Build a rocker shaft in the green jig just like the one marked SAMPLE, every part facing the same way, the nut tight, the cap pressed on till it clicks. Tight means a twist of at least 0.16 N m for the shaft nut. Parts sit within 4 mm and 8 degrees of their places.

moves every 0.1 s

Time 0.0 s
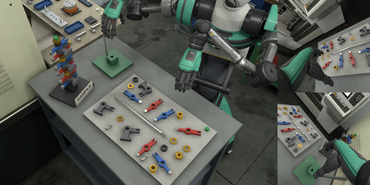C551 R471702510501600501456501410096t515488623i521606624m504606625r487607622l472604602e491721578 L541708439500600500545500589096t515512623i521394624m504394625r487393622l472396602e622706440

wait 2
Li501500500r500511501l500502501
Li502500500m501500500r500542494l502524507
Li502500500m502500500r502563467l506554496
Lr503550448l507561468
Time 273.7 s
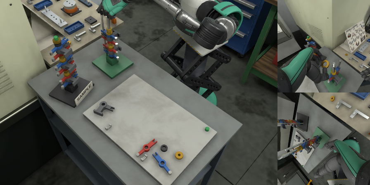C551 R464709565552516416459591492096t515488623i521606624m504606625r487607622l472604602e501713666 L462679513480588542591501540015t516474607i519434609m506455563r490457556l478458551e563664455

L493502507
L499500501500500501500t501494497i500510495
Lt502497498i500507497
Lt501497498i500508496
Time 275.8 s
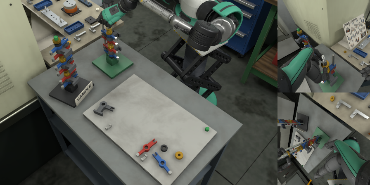C551 R464709565552516416459591492096t515488623i521606624m504606625r487607622l472604602e501713666 L459699521481589541592501540015t517475607i517434609m506455565r490457558l478459552e557668456

L501530500e500508496
L500521500
L500514500
L500506501
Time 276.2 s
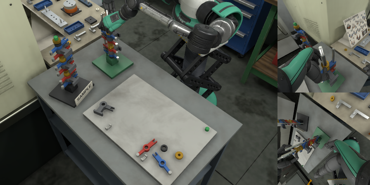C551 R464709565552516416459591492096t515488623i521606624m504606625r487607622l472604602e501713666 L459707521480589541592502540015t517475607i517434609m506455565r490457558l478459552e557671455

Lt499498498i501506498l500500501
L501503500t499497498i501506498
Lt499496497i501507497m500500499r500500499l500500499
Lt499495497i501508497
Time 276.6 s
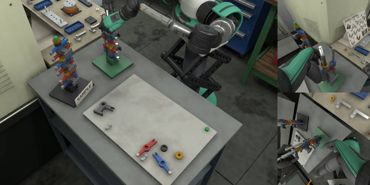C551 R464709565552516416459591492096t515488623i521606624m504606625r487607622l472604602e501713666 L460707521480589541592502540015t517475607i517434608m506455564r490457557l478459552e557671455

Lt500494497i502509497r500500498
Lm500500499l500499499
Lt500493496i502510496
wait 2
Lt500494498i501508499
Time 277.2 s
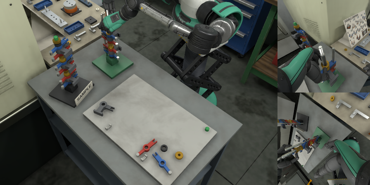C551 R464709565552516416459591492096t515488623i521606624m504606625r487607622l472604602e501713666 L460707521480589541592502540015t517475607i518434608m506455563r490457556l478458551e557671455

Lt501499506i499500509m500500501
Lt499512515i497481517m500501505r500501502l500501501
Lt497528516i497466515m500502508r500501504
Lt498531510i499468506m500501508r500503507l501503505
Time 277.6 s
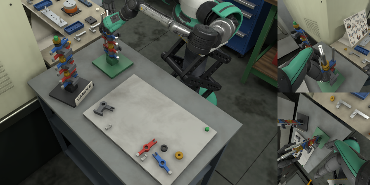C551 R464709565552516416459591492096t515488623i521606624m504606625r487607622l472604602e501713666 L460708521481589541592501540047t516494624i514407626m506457569r490459559l478459552e557671455

Lt500525501m500500506r500501507l501501505
L500499500t500512499i501492498l501501504
Lr500499503
Lt499502500r500500502l500500502
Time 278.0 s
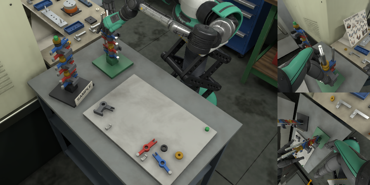C551 R464709565552516416459591492096t515488623i521606624m504606625r487607622l472604602e501713666 L459708521481589541592501540071t515511623i516395624m506457574r490459565l478461557e557671455

hold
L501494497t500495501i500506501l501500503
L504484492t500489502i499511502
L509478482t500485501i499512501
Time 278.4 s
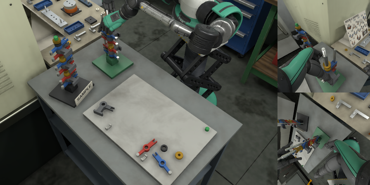C551 R464709565552516416459591492096t515488623i521606624m504606625r487607622l472604602e501713666 L460704519481589541591501540059t515505624i515406627m506457574r490460566l479461560e558671454

L514478471i500507499
L518486460499501500500e530502482
L520495454497503500500i500506499
L519505451495505499500t500499498i500511500
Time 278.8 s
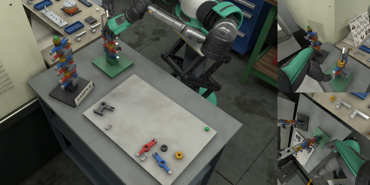C551 R464709565552516416459591492096t515488623i521606624m504606625r487607622l472604602e501713666 L467699504481590540592502539046t515495625i515412625m506457574r490460566l479461560e569672448

L518515451492507499500t500493500i500511500
L516520451490508499500t500488500i500505500
L516522451489508499500t500497500i500503500e527514489
L516522451489509499500t500487499i501514498m500500499r500500498l500500498e528511491
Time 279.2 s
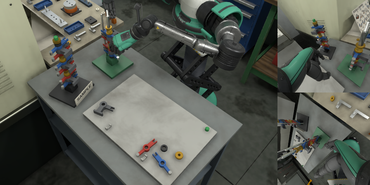C551 R464709565552516416459591492096t515488623i521606624m504606625r487607622l472604602e501713666 L475708481486595528596506527033t515488624i515422626m506457574r490460566l479461560e582679441

L517521451489509499500t500499500i500501500m500500501r500501500l500501500
L517520450490509499500i500499500r500501500
L517522450490508499500t500502500i499493501r500500501l500500501
L516522450489508499500
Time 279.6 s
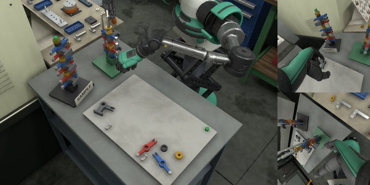C551 R464709565552516416459591492096t515488623i521606624m504606625r487607622l472604602e501713666 L481716462490598517599508515029t515485624i515424625m506457575r490460566l479461560e592685438

L516522451489509499500t500499500
L517522451489509499500
L517522451489509499500e516508499
L517521451489508499500e515506500
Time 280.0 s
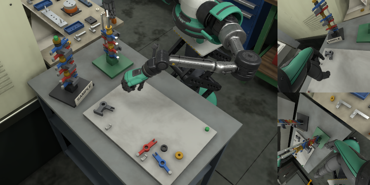C551 R464709565552516416459591492096t515488623i521606624m504606625r487607622l472604602e501713666 L489726438492600501600508499029t515484624i515423626m506457575r490460566l479461560e600690438

L517521450489508500500e512507500
L517522451490509500500e510508500
L517522450490509499500
L517522451489509499500
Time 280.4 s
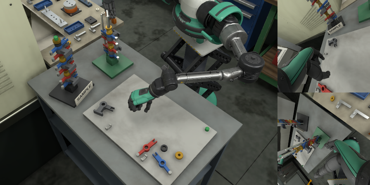C551 R464709565552516416459591492096t515488623i521606624m504606625r487607622l472604602e501713666 L496736417492599487599506486029t515484624i515423626m506457575r490460566l479461560e604693438

L517522451489508499500
L517522451489508500500
L517522451489509500500
L515520456490508499500
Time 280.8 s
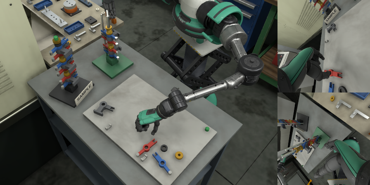C551 R464709565552516416459591492096t515488623i521606624m504606625r487607622l472604602e501713666 L502744398491596475597503475029t515484624i515423626m506457575r490460566l479461560e605696438

L512516465492506499500
L507509477494504500500
L504503490
L501500498e500496500
